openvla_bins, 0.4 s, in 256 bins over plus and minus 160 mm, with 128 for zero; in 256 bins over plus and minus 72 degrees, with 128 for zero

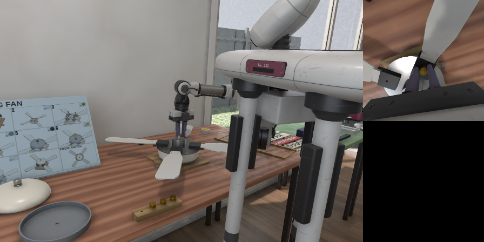R -3 63 1275, -4 96 26, 86 -10 50, 20. Base. Camera 490, 4 -97 -25

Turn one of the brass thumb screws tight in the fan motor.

128 128 128 128 138 131 28 128 128 128
